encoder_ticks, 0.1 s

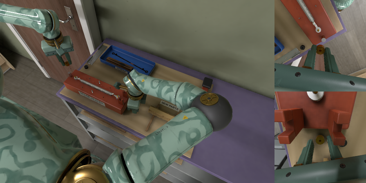R joints 111 37 -124 117 -113 74 -48, 416 -168 35, 0 -1 -100, 97 25 0, 33. L joints 119 46 -108 118 132 -97 142, 422 191 164, 0 -1 -100, -70 72 0, 20. Torso joints 315. Base. Camera 101 -322 739, 48 23 -85, 44 -90 1
3311,2465,641,3376,767,2890,1505,33,3407,2575,815,3394,3546,946,3668,20,315,0,0,2048

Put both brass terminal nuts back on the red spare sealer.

3302,2465,638,3373,757,2882,1511,33,3407,2575,815,3394,3546,946,3668,0,315,0,0,2048
